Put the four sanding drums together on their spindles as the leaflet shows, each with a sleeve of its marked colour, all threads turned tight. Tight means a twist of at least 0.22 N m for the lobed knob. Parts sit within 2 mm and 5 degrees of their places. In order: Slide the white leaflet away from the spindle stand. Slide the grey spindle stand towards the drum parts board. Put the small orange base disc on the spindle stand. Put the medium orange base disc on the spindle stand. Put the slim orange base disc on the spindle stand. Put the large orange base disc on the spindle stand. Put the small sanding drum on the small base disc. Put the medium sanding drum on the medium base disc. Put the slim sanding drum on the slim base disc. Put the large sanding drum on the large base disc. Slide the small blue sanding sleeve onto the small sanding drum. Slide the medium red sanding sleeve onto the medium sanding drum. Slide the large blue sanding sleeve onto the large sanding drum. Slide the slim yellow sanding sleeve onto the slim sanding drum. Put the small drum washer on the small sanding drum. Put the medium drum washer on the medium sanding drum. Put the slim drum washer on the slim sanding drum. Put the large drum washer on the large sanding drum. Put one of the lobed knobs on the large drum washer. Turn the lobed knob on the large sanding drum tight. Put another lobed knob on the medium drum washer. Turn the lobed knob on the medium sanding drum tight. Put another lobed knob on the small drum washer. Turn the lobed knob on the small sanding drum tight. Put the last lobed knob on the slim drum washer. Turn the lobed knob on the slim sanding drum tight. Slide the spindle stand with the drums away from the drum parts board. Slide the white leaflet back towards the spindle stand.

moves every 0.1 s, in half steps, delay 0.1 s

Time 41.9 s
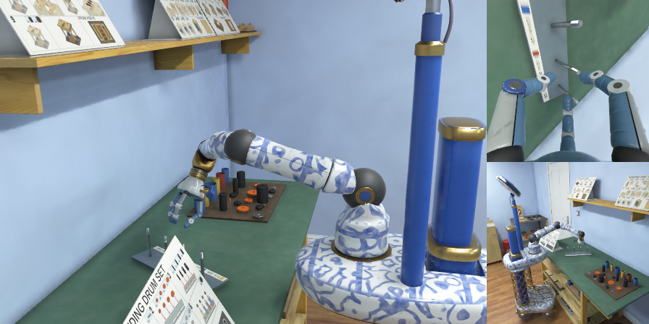C516 R445656612462582458414451483042t500471647i525514647m474515647e500582566

R495512495
R489526488
R484540483
R480546478e489530490
R478550476e489534486
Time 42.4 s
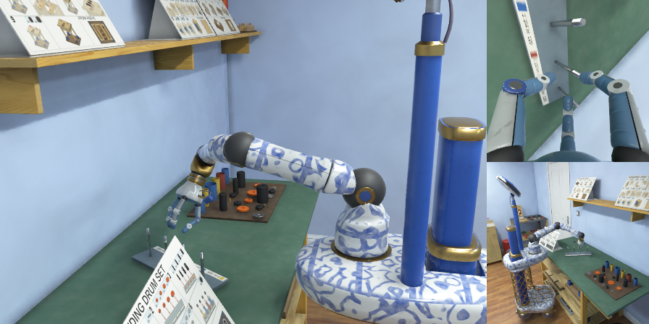C516 R444660610461582458414451483042t500471647i525514647m474515647e499585565

R478550476
R478550478
R478550476t500503500i497499500m503498500
R478548476t500505500i495498500m504497500
R480546478t500505500m504497500
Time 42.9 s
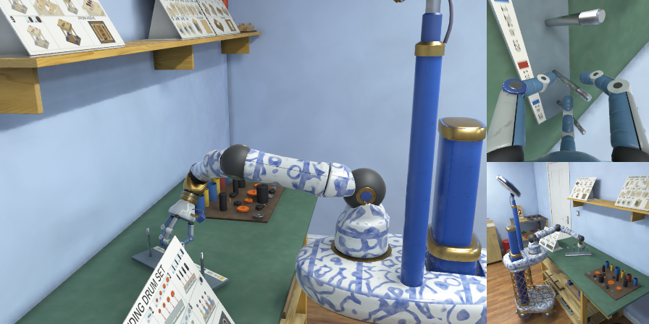C516 R438674604461582458414451483042t500471647i525514647m475515647e497593563

R483538481t500503499i496497499m504497499
R489528486t500510496i488492494m513493494
R494514493t500502499i497498499m503499499
R498504499t500505499i494497498m506497498
Rt500495502i506504503m495503503
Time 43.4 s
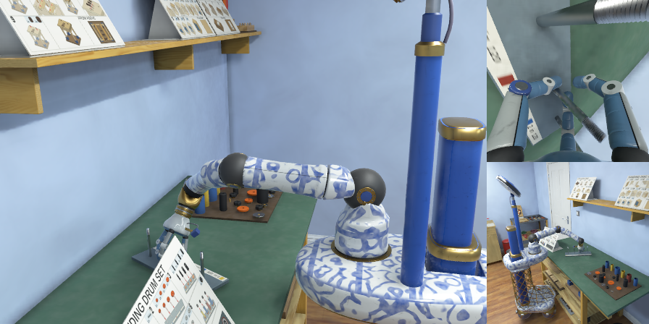C516 R434684599461582458414451483019t500482644i514508644m485508644e496598562

Rt500498502i502501503m498501503
Rt500502501i500500502m500500502
Rm503498501
Rt500505500i495497500m505497500
Rt500504500m505497500
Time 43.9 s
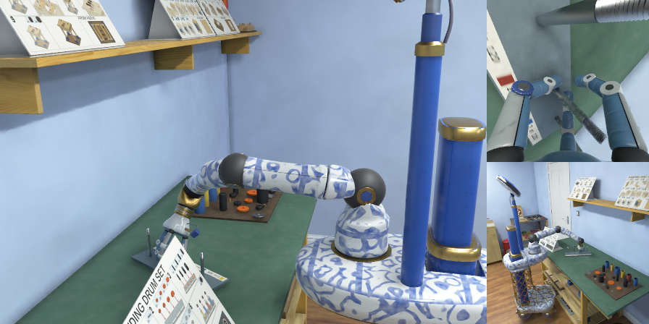C516 R433684599461582458414451483022t500481646i516510647m484510647e496598562

Rt500504500i496497500m505497500
Rt500505500i495497500m505497500
Rt500505500i495497500m505497500
Rt500505500i495497500m505497500
Rt500505500i495497500m505497500
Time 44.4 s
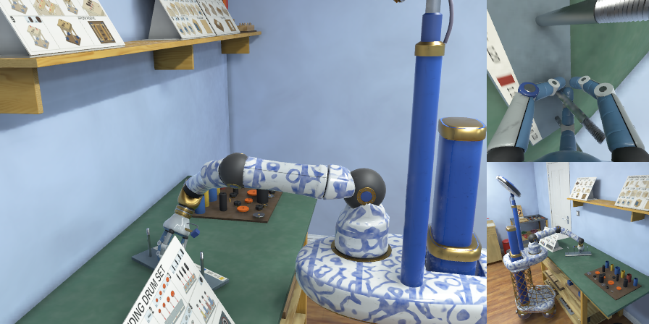C516 R434684599461582458414451483008t500487647i510506647m490506647e496598562

Rt500506500i495498500
Rt500506499i496498499m503498499
Rt500509495i489494493m511494493
Rt500517490i479488485m521488485
R499500502500498500500t500526483i469482473m531482473
Re500510498
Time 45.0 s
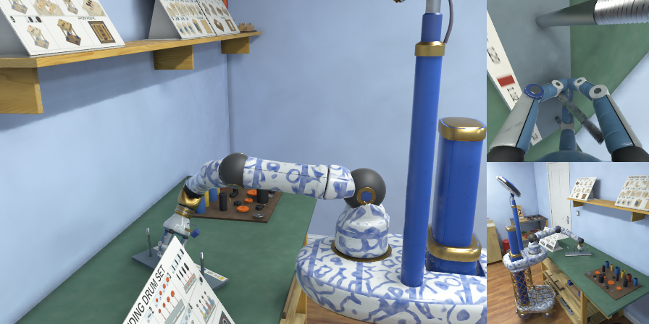C516 R434684599461582458414451483000t500492647i506503647m494503647e496598562

Rt500519488i477487482m523487482
Rt500512493i485492490m515492490
R500498502t500505497i494497496m506496496
Rt500503498i496498497m504498497
hold
Rt500508495i490494493m510494493
R500500502t500518489i479488483m521487483
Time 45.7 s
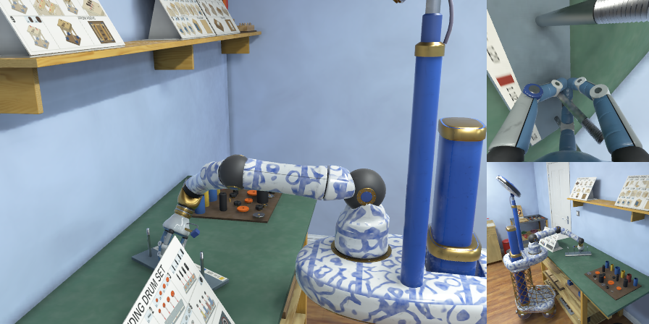C516 R433684599461582458415451483000t500491647i506502647m494502647e496599562

Rt500526481i470482471m530482471
R503500503t500523484i473484475m527484475
R505500505500502500500t500517489i480488484m520488483
R510498506500504500500t500510494i488493491m512493491
R514498507500504500500t500503497i496498497m504498497
R519500510500504500500t500506497i492496496m508497496
R526500512500506500500t500516491i480488485m520488485
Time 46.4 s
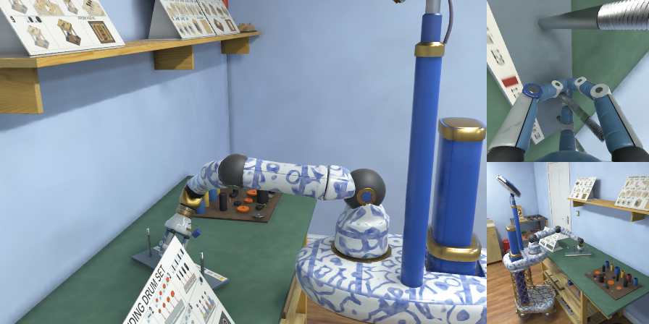C516 R435684600460582459414451485000t500492645i506502646m494502646e496598561

R532498515500508500500t500525484i469482473m530480472
R540498519500508500500t500524484m531475470
R549496523502510500500i471481473m531472469
R557494526501512498500m530469469
R562494527500512498500i471479473
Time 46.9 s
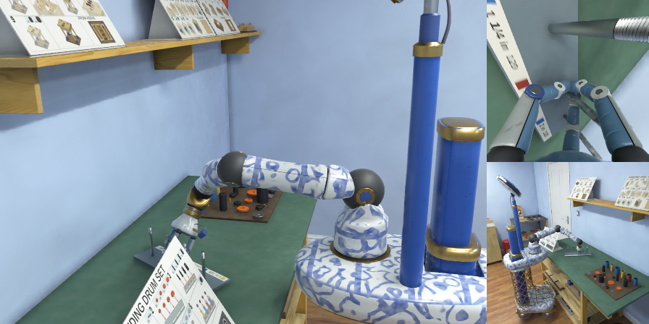C516 R440685602457582461414450490001t500497644i503506645m498516647e496595560

R555494522500510500500t500522485
R552494521500510500500e501490498
R555494522500512500500i470480472m529469469
R555496524500512500500t500523484
R555496522500512500500
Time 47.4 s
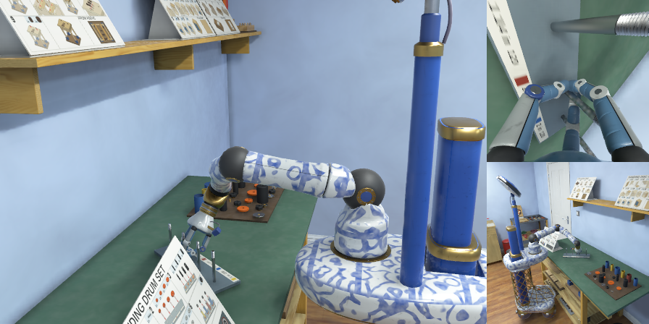C516 R451684607454582465413451498000t500496645i503504646m500514647e496592560

R555496522500512500500
R555496522500512500500
R556496522502512500500
R556496522502512500500e502496510
R555496522500510500500e502496510
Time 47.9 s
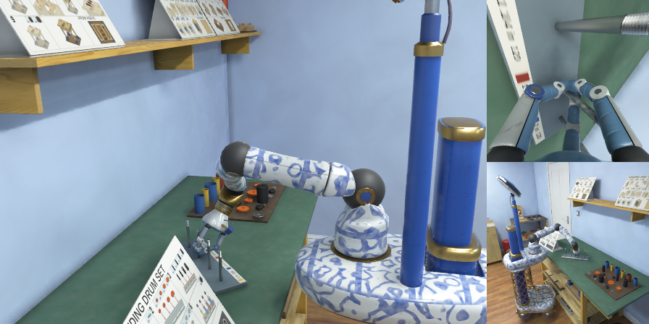C516 R463684613451582471413450508000t500496645i504504646m501514647e497589562

R553496522500510500500e503496514
R552496521500510500500i469480472
R554494520502510500500
R550494519502510500500
R545496516500508500500
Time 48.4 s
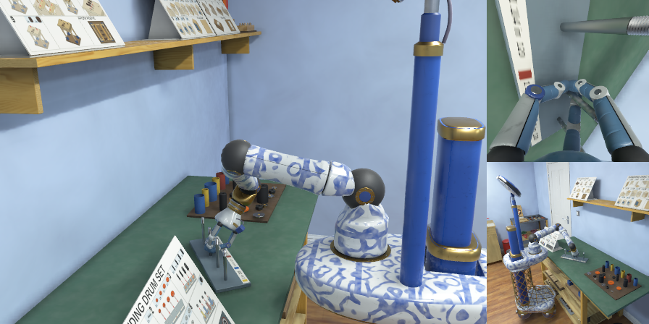C516 R472684617448582475414450514001t500496645i504505646m501516647e498589564

R538496514500506500500i469480471
R532496513500506500500
R529496512
hold
R514496505
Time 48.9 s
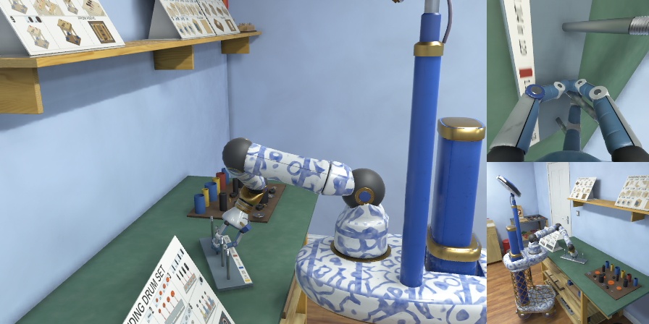C516 R477684619447582477415450518001t500496645i504505647m502516647e498588566

R504496501t500518489i475484480m525476477
Rt500506497i491494495m508491495
Rt500497500i503502500m494499500
Rt500490501i508504500m489499500
Rt500485501i512506500m484500499
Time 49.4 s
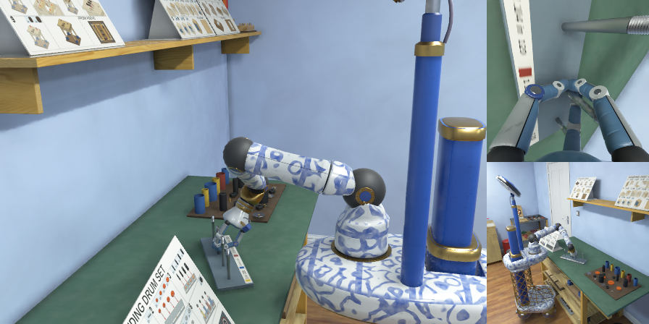C516 R478684619447582477415451519004t500494646i505504647m501517647e499588566

Rt500482501i515508500m477498498
Rt500484500i515507500m476499497
Rt500492500m484499499
Rt500497500m496500501
Ri502501500m502499502
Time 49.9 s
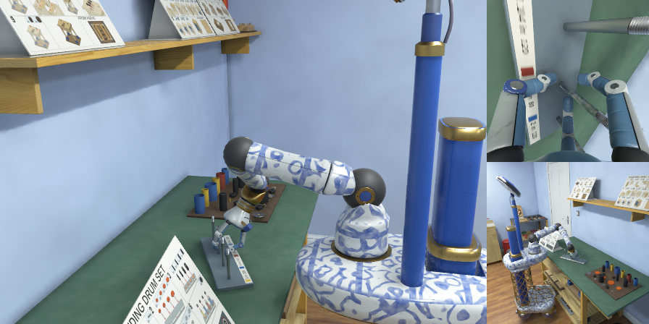C516 R478684619447582478415450519039t500472647i522513647m474515645e499587566

Rm504499501
hold
hold
R500490502
R503478503
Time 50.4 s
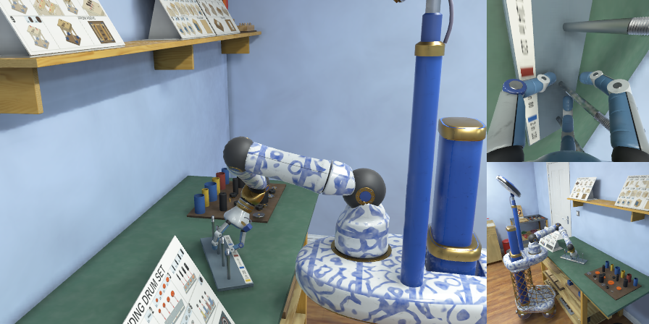C516 R478684619447582478415450519042t500471647i525514647m475514646e499587566

R508462506e505480497
R511450510e507474496
R511438512e509468496
R511430514e512462497
R513428513e514460499
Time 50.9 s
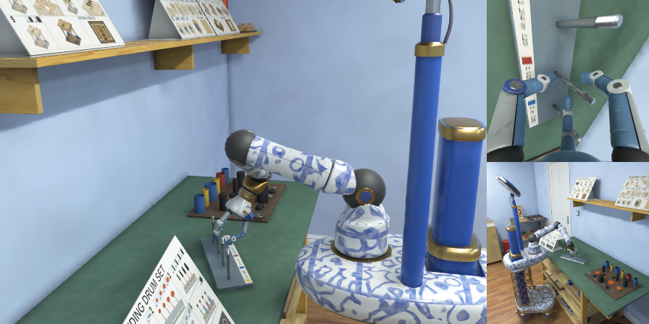C516 R480673621447582478415450519042t500471647i525514647m475514646e500581565

R513434513e514464499
R511444512
R506458509
R503478505
R500492502
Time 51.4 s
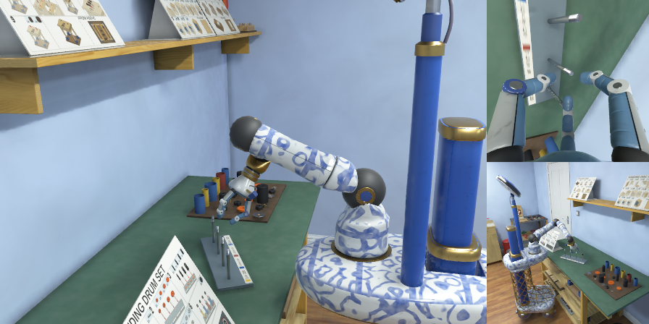C516 R483657624447582478415450519042t500471647i525514647m475514646e504572565

hold
hold
hold
B500497500
B500491500
B500484500
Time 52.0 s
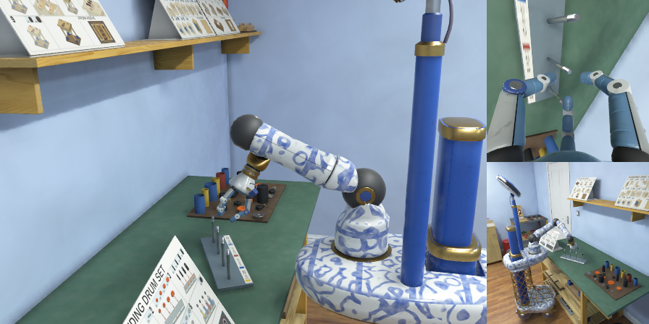C516 R483656625447582478415450519042t500471647i525514647m475514646e504572565

B500478500
B500473500
B500467500
B500461499
B500456499
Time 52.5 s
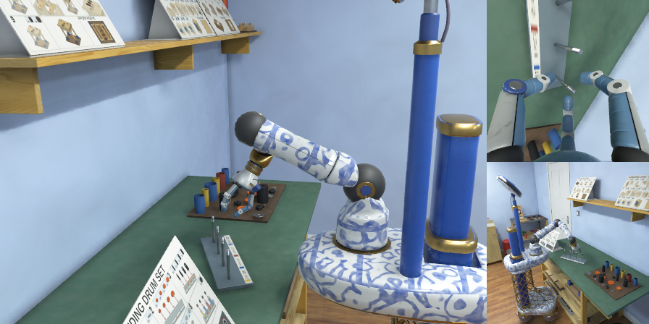C516 R486656637447582478415450519042t500471647i525514647m475514646e507572577

B500452500
B500448500
B500445500
B500442500
B500440499
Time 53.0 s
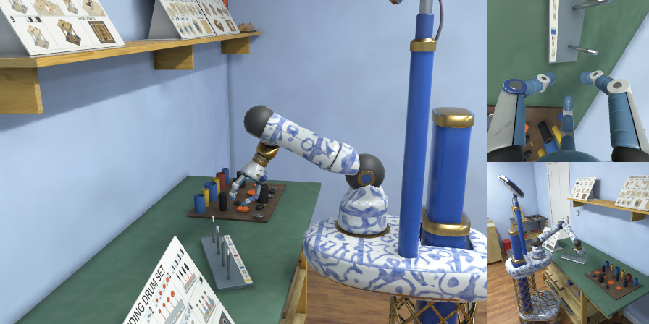C516 R492656663447582478415450519042t500471647i525514647m475514646e513572603

B500438499
B500438500
B500438500
B500439499
B500440499
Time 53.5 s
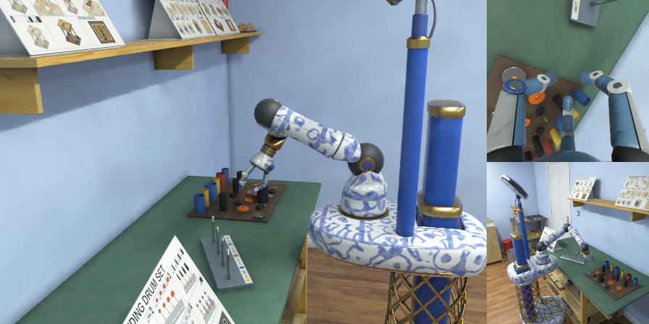C516 R500656695447582478415450519042t500471647i525514647m475514646e521572635

B500442500
B500445500
B500448500
B500452500
B500457500
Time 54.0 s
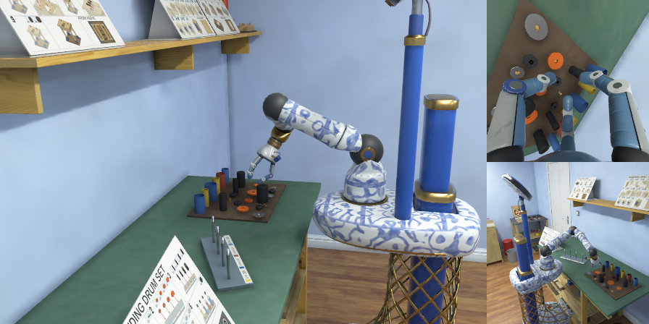C516 R508656724447582478415450519042t500471647i525514647m475514646e529572664

B500462499
B500467499
B500473500
B500479500
B500485500
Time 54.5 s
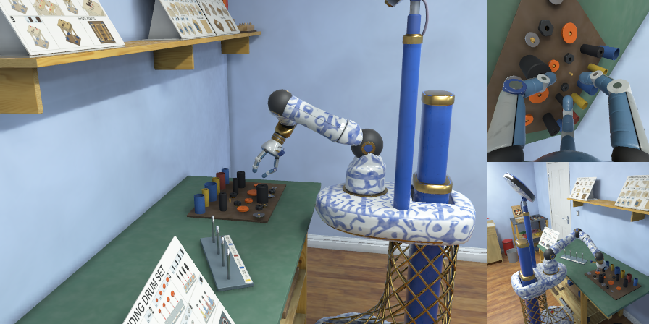C516 R513656743447582478415450519042t500471647i525514647m475514646e534572683

B500492500
hold
hold
hold
hold
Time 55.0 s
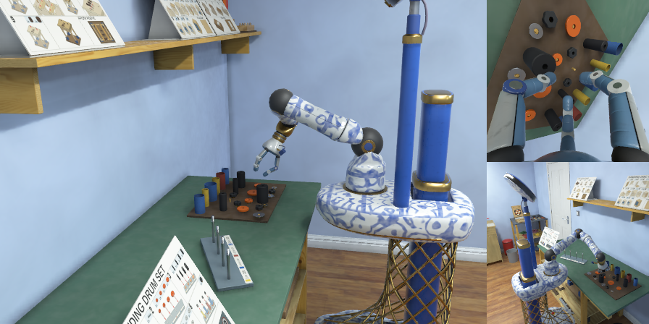C516 R514656747447582478415450519042t500471647i525514647m475514646e535572687

Re510484506
Re531450519
Re551428533
Re561426539
Re565434538
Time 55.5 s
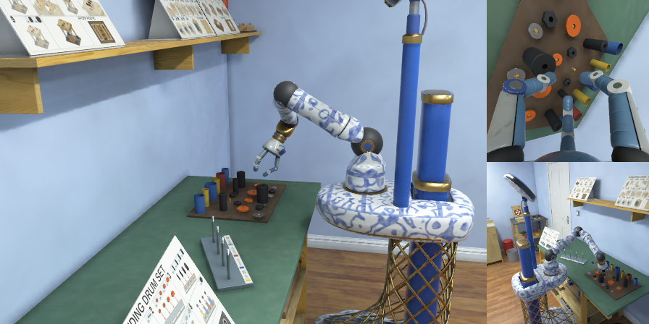C516 R514656747447582478416450520042t500471647i525514647m475514646e540563691

Re565444538
Re565452538
Re563460540
Re561466539
Re558474537
